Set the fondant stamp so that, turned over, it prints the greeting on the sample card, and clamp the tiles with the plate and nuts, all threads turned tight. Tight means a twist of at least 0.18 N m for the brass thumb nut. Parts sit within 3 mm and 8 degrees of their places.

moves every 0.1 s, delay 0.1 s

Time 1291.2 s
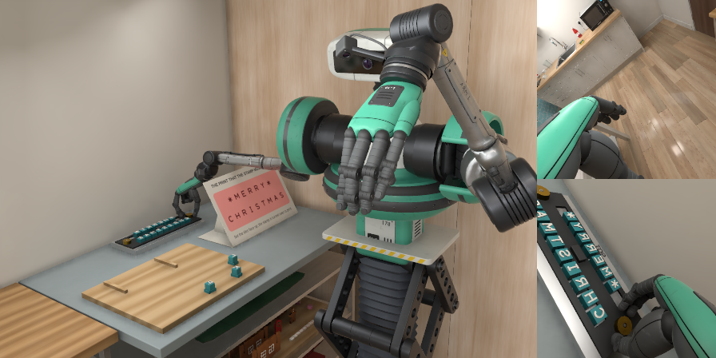C517 R421671718501600501401501510031t515524624i524570626m506570625r491540563l478539558e513616671 L528557429499600500560501580096t515512623i521394624m504394625r487393622l472396602e591575468

R500499499499459501500i500494500m500495500
R500498499499472501500t500499500i500494500m500495500
R499498499500487500500t499499500i500493500m500495500
Ri500494500m500495500
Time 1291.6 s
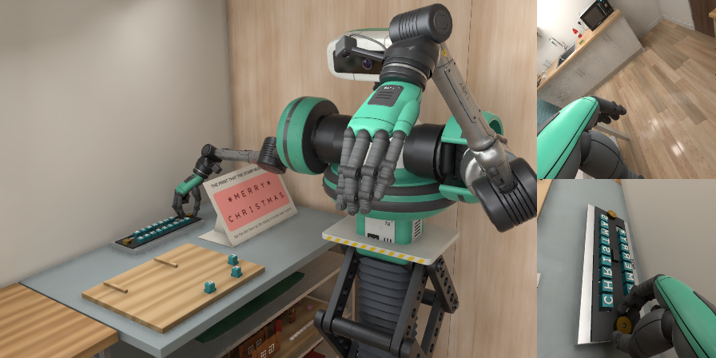C517 R421670718500600500409500458023t517526625i524563626m506564625r490540566l478539559e497609671 L528557429499600500560501580096t515512623i521394624m504394625r487393622l472396602e591575468

R500500500500501499500i500493500m500495500
R500500500i499493500m500499500
R500500500500502500500i499493499m500500499
R500501501500514500500t500508498i499497498m500496498r500501499
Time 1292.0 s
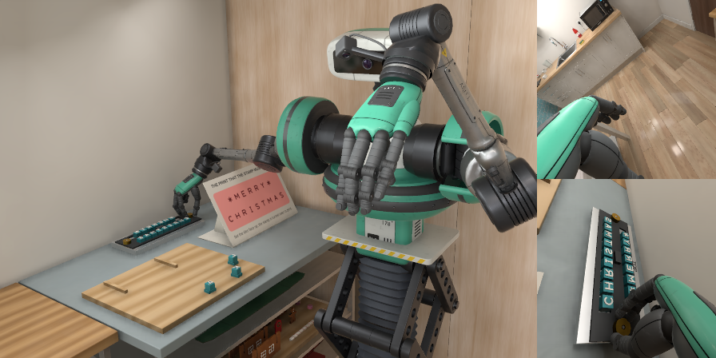C517 R421670718500600500410500456019t516524625i524556626m506561626r490540566l478539559e496608671 L528557429499600500560501580096t515512623i521394624m504394625r487393622l472396602e591575468

R500501501500530500500t500514497i499497498m500493498r500500497l501501498
R500501501500540500500t500512497m500494498l501501497
R500500501501544500500t500512498i499496499m500494498r500500497e539522494
R500500501501545500500t501512497i499495498m499492497r500500497l501500498
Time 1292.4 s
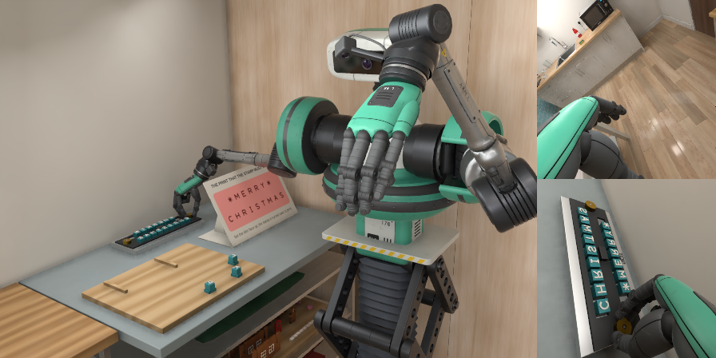C517 R421671718501600500401501488016t515527624i524555625m506561626r490540564l479539557e508614671 L528557429500600500560500580096t515512623i521394624m504394625r487393622l472396602e591575468

R500501501500545501500t501513497i498493497m499490496r500500497l501500498
R500501501500545500500t501514496m499489495r500500497l500500498e511511493
R501501501500545500500t502516496i498493497m500488495r500501497l500500498
R501501501500545499500r500501497l500501498
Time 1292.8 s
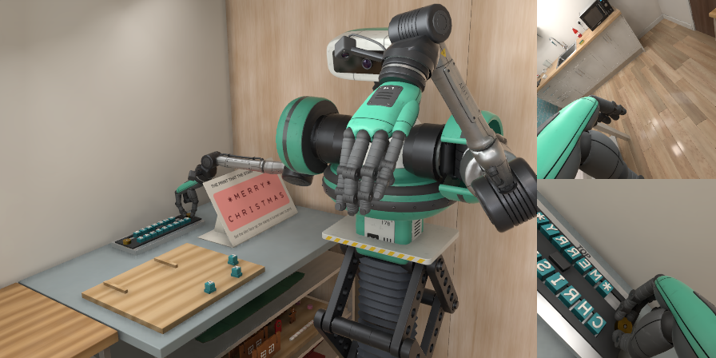C517 R420671718500600500412500548014t515529624i524554625m506562626r490540560l479540554e517620668 L528557429500600500560500580096t515512623i521394624m504394625r487393622l472396602e591575468

R502501501500546499500m500487494l500501498
R502501501500546499500t502514496m499487495r500501498
R502501500500545499500t501513496m499489495
R502500499500533499500t500506499i499497499m500495498
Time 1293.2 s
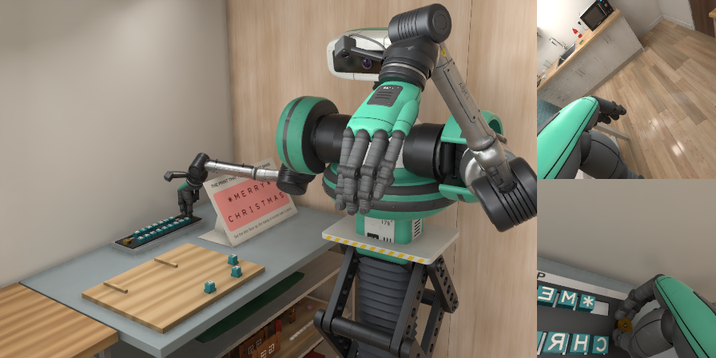C517 R420670719499600500457500590014t516530624i524555625m506562626r490541557l478541552e511625664 L528557429500600500560501580096t515512623i521394624m504394625r487393622l472396602e591575468

R503500499500517499500t500499500i499500500m501500500r500499501l500500501
Ri500501500m501500500
Rt500498500i500501500m500501500
Rt500497500i500501499m500501499
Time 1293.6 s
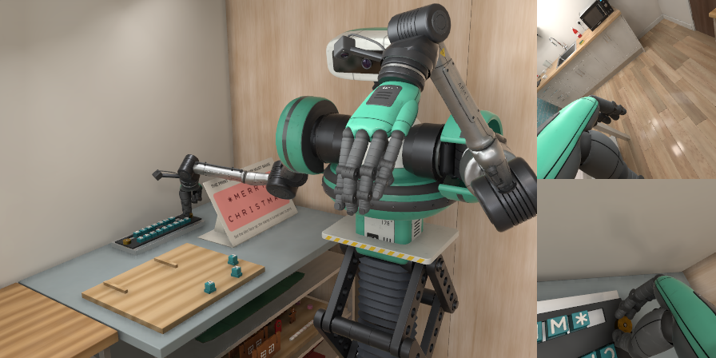C517 R420670719499600501485499599017t516529624i524557626m507565627r490540558l478541553e505626662 L528557429500600500560501580096t515512623i521394624m504394625r487393622l472396602e591575468

Rt500496500i499502499m499502499
Rt500494500i501512500m499505499r500500502l501499502
Ri500513499m499504499r500501505l501498503
R501501500499500499500t499494500i499511499m500502499l501498503
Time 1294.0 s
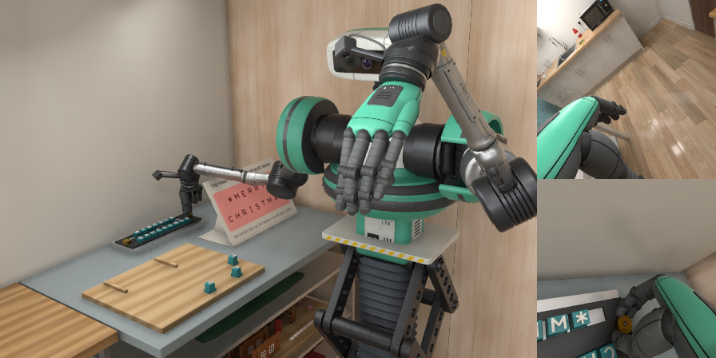C517 R420670719499600501485499599023t516527624i524562625m506568626r490540559l478540553e505626662 L528557429500600500560501580096t515512623i521394624m504394625r487393622l472396602e591575468

Rt498494501i499502500m500499500r500500504l500499503
Rt497494501i499498501r500499503
Rt497493501r500500502l500500502
R501500498r500500502
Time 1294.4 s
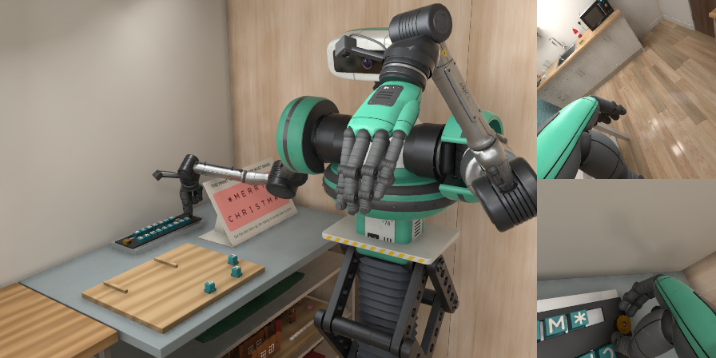C517 R421670720500600501485499599030t516525624i524571625m506570625r490540564l479538557e504626662 L528557429499600500560501580096t515512623i521394624m504394625r487393622l472396602e591575468

Rt498492501l500500501
Rl500501501
Rt497491501e501497503
Re503489510
R501500499t497490501e505483515
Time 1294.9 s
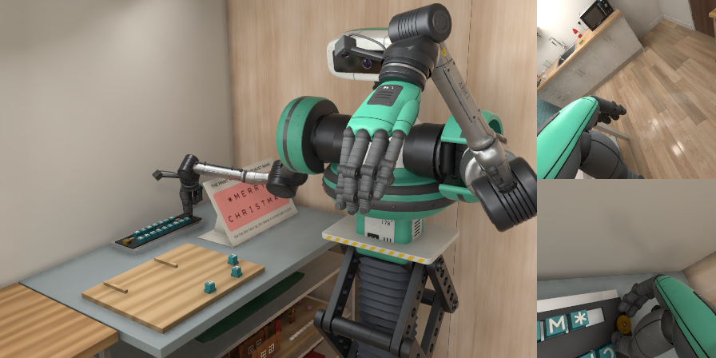C517 R421670719500600501486499599029t516526624i523569626m506569625r490540566l478539559e505626663 L528557429500600500560501580096t515512623i521394624m504394625r487393622l472396602e591575468

Rt497489501e505479516
Re504478515
Rt498491501
Re500492505
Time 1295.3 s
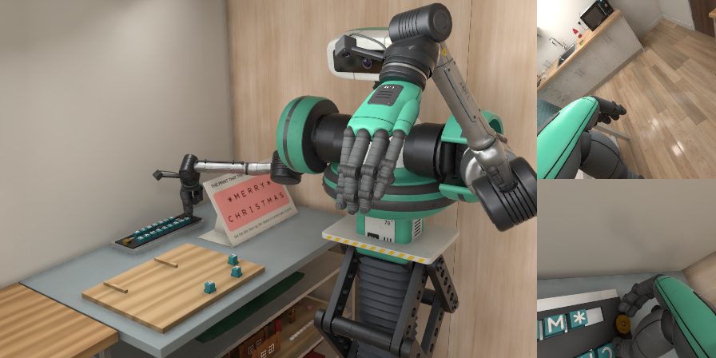C517 R421671719500600501485499599034t512520625i523569626m506569625r490540566l478539559e507618668 L528557429499600500560501580096t515512623i521394624m504394625r487393622l472396602e591575468

Rt502495500
Rt503496500
Rt503497500
Rt504498501
R499500499500496500500t505499501
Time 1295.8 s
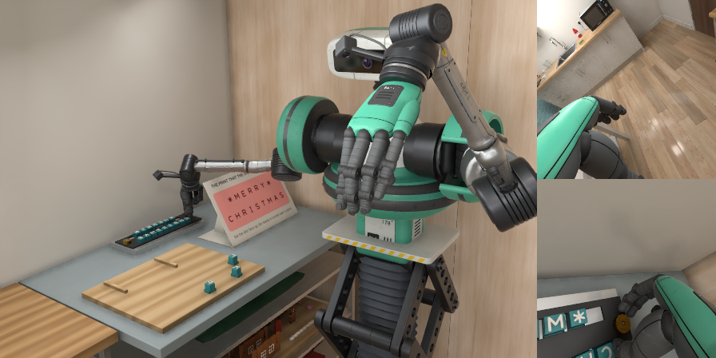C517 R421671719500600500485500599035t512519624i523569626m506569625r490540566l478539559e507616670 L528557429499600500560501580096t515512623i521394624m504394625r487393622l472396602e592575468

R499499498500481500500e513508498
R498499498499464500500t506500500e522512496
R499499499499456500500e524510496
R500499500500455501500t503500500e519507497
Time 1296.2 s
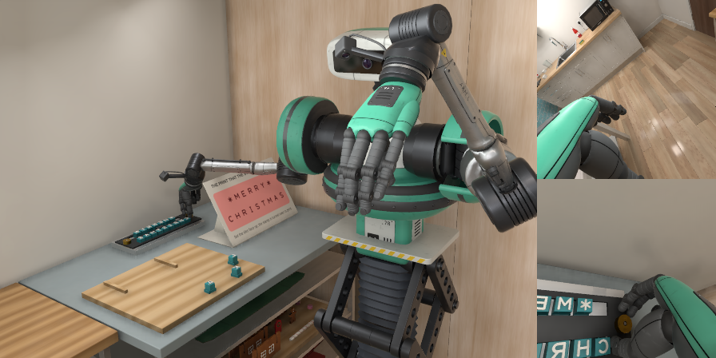C517 R420670719501600500454501589034t517520625i523569626m506569625r490540566l478539559e512619669 L528557429500600500560500580096t515512623i521394624m504394625r487393622l472396602e591575468

R501500500500455501500t499503500
R501500500500455501500t497505500
R501499501500455501500e498490506
R500499500499455501500
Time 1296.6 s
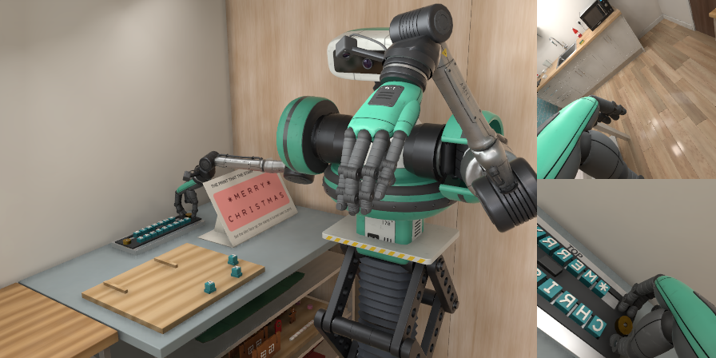C517 R421671718501600500411501546031t516523625i523569626m506569625r490540566l478539559e517618669 L528557429499600500560501580096t515512623i521394624m504394625r487393622l472396602e591575468

R500500500499455501500
R500499500499455500500t500505500i500496500m500496500
R500499500500457500500t500507500i500494500m500495500
R500499499500460500500i500494500m500495500
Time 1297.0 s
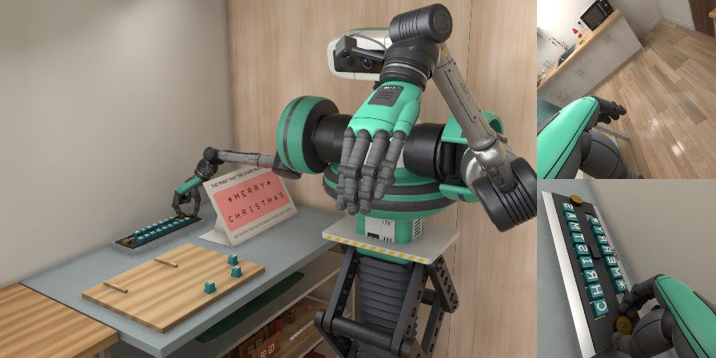C517 R421671718501600500401501485026t515526625i523567626m506567626r490540566l478539559e509614671 L528557429499600500560501580096t515512623i521394624m504394625r487393622l472396602e592575468

R500499499500473501500t499501499i500494500m500495500
Ri500494500m500495500
R499500500i500494500m500494500
Ri500494499m500500499
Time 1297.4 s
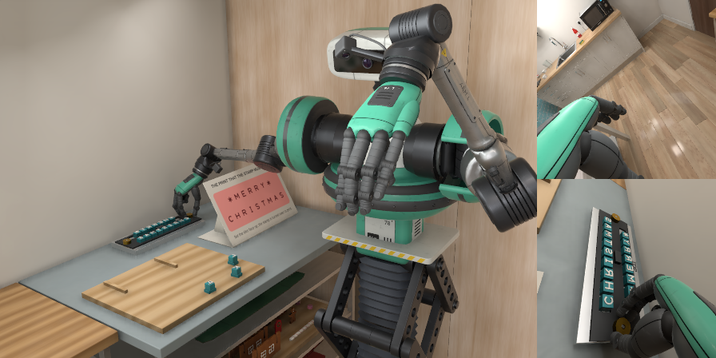C517 R421670718500600500410500456020t517525625i523559626m506561626r490540566l478539559e496608671 L528557429499600500560501580096t515512623i521394624m504394625r487393622l472396602e592575468

Ri500494499
R500500500500502500500t499505499i500498500m500498499
R500500501500514499500t499511498i499497499m500494499r500500499l501500499
R500501501500530499500t500518495i498494497m500491497r500500497l501500497
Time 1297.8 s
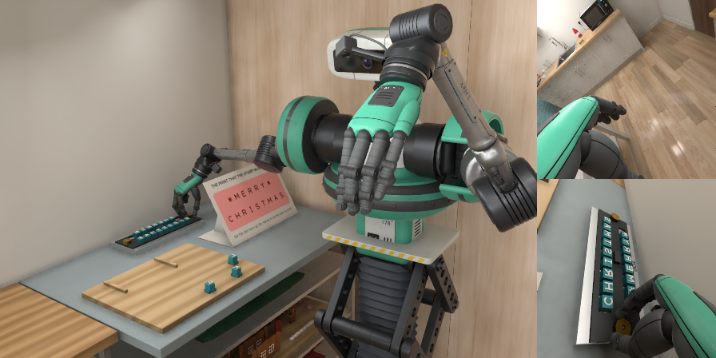C517 R421670718500600500409500458018t517525625i524556626m506561625r490540566l478539559e496609671 L528557429499600500560501580096t515512623i521394624m504394625r487393622l472396602e592575468

R500501501500540500500m500492497
R500501501500544501500t500515496r500500497l500500497e539523494
R500501501500545500500t500516496i499493498m500491496r500500497
R500501501500545500500t501517495i498492497m499489495l500501498e520515493
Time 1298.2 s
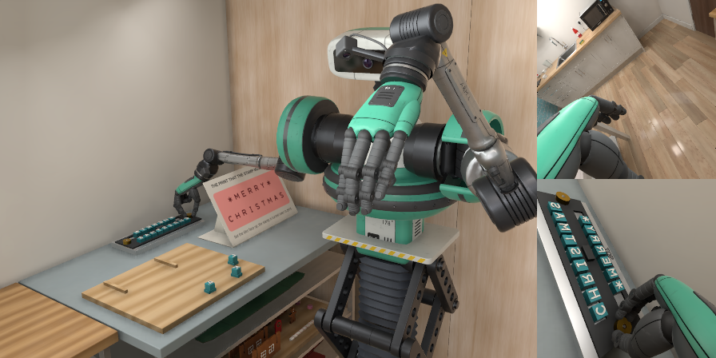C517 R421671718500600500401500512015t516528624i523555625m506561626r491540562l479539556e511616670 L528557429499600500560501580096t515512623i521394624m504394625r487393622l472396602e592575468

R500501501500545500500r500500497l501501498
R500501501500545500500m499488495l501501498
R501501501500545499500t502516495i499493497r500500497l500501498
R502501501500545499500
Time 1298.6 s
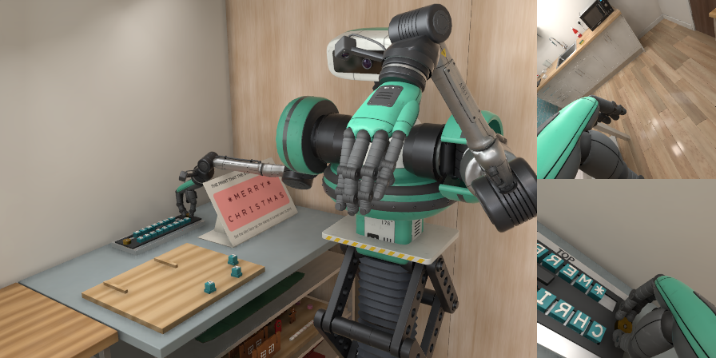C517 R420671719499600500426500567014t515529624i523555625m506561626r491540559l479541553e516621667 L528557429500600500560501580096t515512623i521394624m504394625r487393622l472396602e591575468

R502501500500546499500
R502501499500545499500t502513496m500488495r499501499l500501499
R502500499500534498500t501506499i499497499m500494498
R502500498500517498500t500499500i499500500m500499500r500500501l500500501
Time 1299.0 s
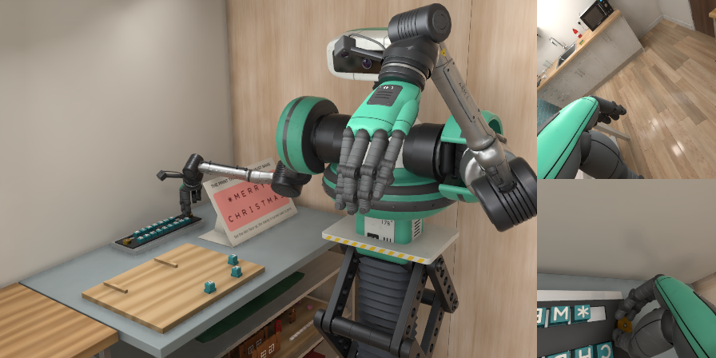C517 R420670719499600501477499597014t516530624i524555625m506562626r490541557l479542552e508626663 L528557429500600500560501580096t515512623i521394624m504394625r487393622l472396602e591575468

Rt499498500i500501500m499500500r501499501l500499501
Rt499497500i500501499m500500499
Rt500497500i500501499m500500499
R502501500t500496500i499502499m500502499
